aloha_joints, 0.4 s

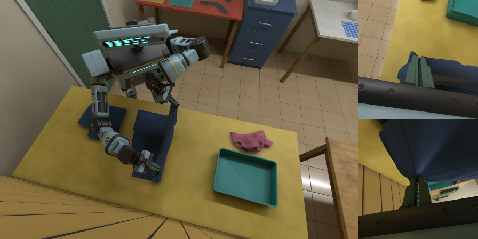R joints 87 24 -32 69 63 -76 -19, 721 -190 167, 47 49 -73, -67 74 7, 4. L joints 150 8 -106 112 95 -101 -37, 442 72 258, 42 46 -78, 73 -68 0, 3. Torso joints 406. Base. Camera 947 -205 1126, -40 25 -88, 48 87 3
[2.609, 0.144, -1.845, 1.954, 1.650, -1.765, -0.643, 0.03, 1.525, 0.418, -0.567, 1.201, 1.098, -1.330, -0.329, 0.04, 0.406, 0.000, 0.000, 0.000]

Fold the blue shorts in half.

[2.549, 0.170, -1.958, 1.973, 1.502, -1.737, -0.639, 0.00, 1.538, 0.312, -0.592, 1.012, 1.068, -1.207, -0.429, 0.00, 0.406, 0.000, 0.000, 0.000]
